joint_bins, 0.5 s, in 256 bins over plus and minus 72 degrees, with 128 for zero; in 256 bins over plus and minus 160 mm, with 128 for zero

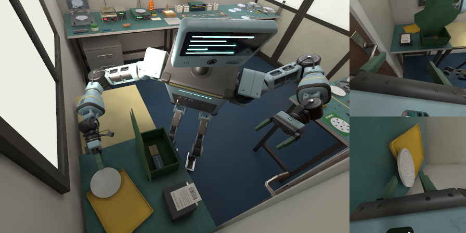R joints 75 71 -55 102 -73 27 -129, 595 -318 56, 63 61 -48, 34 34 88, 57. L joints 91 134 -53 139 -14 41 -83, 333 347 286, 60 -64 -48, -80 -54 -28, 110. Torso joints 336. Base. Camera 829 44 828, -64 -13 -75, -29 95 9

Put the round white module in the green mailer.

131 119 125 122 121 128 131 95 128 128 128 128 128 128 128 255 128 128 128 128
